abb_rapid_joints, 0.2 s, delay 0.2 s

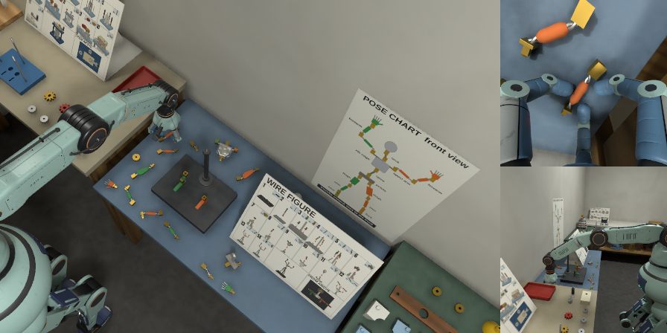R joints 2 84 35 0 54 -78, 649 -20 661, -1 0 -100, 23 97 -1, 30, tips 0 -23 132, 20 11 133, -20 12 133. Torso joints 285. Base. Camera 17 -648 2192, 41 18 -89, 56 -82 9
MoveAbsJ [1.6,84.0,35.1,0.0,54.3,-78.2], vmax, fine, tool0;
g_MoveTo 29.7;
Set_thumb [0.0,-23.0,132.4];
Set_index [19.5,11.2,133.2];
Set_middle [-19.9,11.7,132.6];
Set_torso [285.3];
Set_base [0.0,0.0,0.0];

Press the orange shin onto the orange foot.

g_MoveTo 18.3;
Set_thumb [0.0,-16.8,132.4];
Set_index [13.6,7.8,132.4];
Set_middle [-14.1,8.2,132.7];
